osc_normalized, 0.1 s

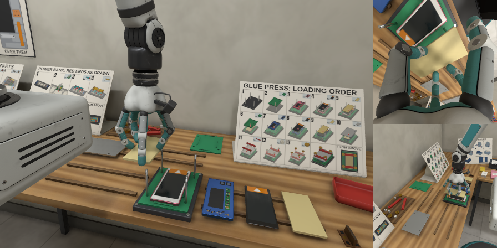R 379 -98 136, 0 1 -100, 1 100 1, 57, tips 0 -37 146, 90 -29 145, 20 31 146, -19 31 146, -90 -29 145. Base. Camera -93 -298 361, 93 19 -32, 22 -98 4

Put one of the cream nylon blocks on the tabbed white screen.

[0.000, -0.129, -0.030, 0.000, 0.000, 0.000, 0.46, 0.000, 0.000, 0.000, 0.000, 0.000, 0.000, 0.000, 0.000, 0.000, 0.000, 0.000, 0.000, 0.000, 0.000, 0.000, 0.000, 0.000, 0.000]
